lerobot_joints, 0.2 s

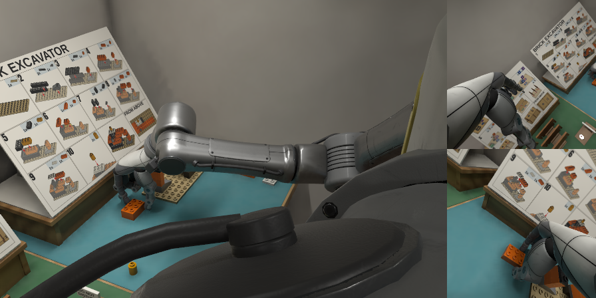R joints 32 26 -36 90 23 -67 29, 706 -161 22, 0 0 -100, 96 27 0, 23, tips 14 23 134, 16 77 135, 7 47 80, -10 43 71. L joints 58 49 -33 129 53 -110 67, 607 185 370, 0 0 -100, -100 0 0, 104, tips 9 10 133, 25 -112 135, 6 -113 135, -11 -113 131. Torso joints 732. Base. Camera 87 282 581, 55 -67 -50, -77 -63 0
{"right_j1.pos": 32.4, "right_j2.pos": 25.7, "right_j3.pos": -36.5, "right_j4.pos": 90.2, "right_j5.pos": 22.7, "right_j6.pos": -66.8, "right_j7.pos": 29.3, "right_grip.pos": 22, "right_thumb_x.pos": 14.1, "right_thumb_y.pos": 23.0, "right_thumb_z.pos": 133.9, "right_index_x.pos": 16.4, "right_index_y.pos": 77.2, "right_index_z.pos": 135.2, "right_middle_x.pos": 6.5, "right_middle_y.pos": 47.0, "right_middle_z.pos": 80.3, "right_ring_x.pos": -10.5, "right_ring_y.pos": 43.4, "right_ring_z.pos": 71.0, "left_j1.pos": 58.4, "left_j2.pos": 48.7, "left_j3.pos": -32.5, "left_j4.pos": 128.6, "left_j5.pos": 53.0, "left_j6.pos": -110.0, "left_j7.pos": 67.5, "left_grip.pos": 100, "left_thumb_x.pos": 8.8, "left_thumb_y.pos": 9.9, "left_thumb_z.pos": 133.1, "left_index_x.pos": 24.9, "left_index_y.pos": -112.5, "left_index_z.pos": 134.8, "left_middle_x.pos": 6.5, "left_middle_y.pos": -112.6, "left_middle_z.pos": 135.3, "left_ring_x.pos": -11.4, "left_ring_y.pos": -113.3, "left_ring_z.pos": 131.3, "t1.pos": 732.4, "forward.pos": 0.0, "left.pos": 0.0, "turn_left.pos": 0.0}

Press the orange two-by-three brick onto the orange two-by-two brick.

{"right_j1.pos": 32.3, "right_j2.pos": 25.7, "right_j3.pos": -36.5, "right_j4.pos": 90.3, "right_j5.pos": 22.7, "right_j6.pos": -66.8, "right_j7.pos": 29.3, "right_grip.pos": 17, "right_thumb_x.pos": 14.9, "right_thumb_y.pos": 26.1, "right_thumb_z.pos": 133.9, "right_index_x.pos": 16.4, "right_index_y.pos": 73.2, "right_index_z.pos": 135.2, "right_middle_x.pos": 6.5, "right_middle_y.pos": 47.1, "right_middle_z.pos": 80.5, "right_ring_x.pos": -10.8, "right_ring_y.pos": 43.2, "right_ring_z.pos": 70.4, "left_j1.pos": 58.3, "left_j2.pos": 48.7, "left_j3.pos": -32.5, "left_j4.pos": 128.6, "left_j5.pos": 53.0, "left_j6.pos": -110.0, "left_j7.pos": 67.5, "left_grip.pos": 100, "left_thumb_x.pos": 8.8, "left_thumb_y.pos": 9.9, "left_thumb_z.pos": 133.1, "left_index_x.pos": 24.9, "left_index_y.pos": -112.5, "left_index_z.pos": 134.9, "left_middle_x.pos": 6.4, "left_middle_y.pos": -112.6, "left_middle_z.pos": 135.3, "left_ring_x.pos": -11.4, "left_ring_y.pos": -113.3, "left_ring_z.pos": 131.3, "t1.pos": 732.4, "forward.pos": 0.1, "left.pos": 0.0, "turn_left.pos": 0.0}
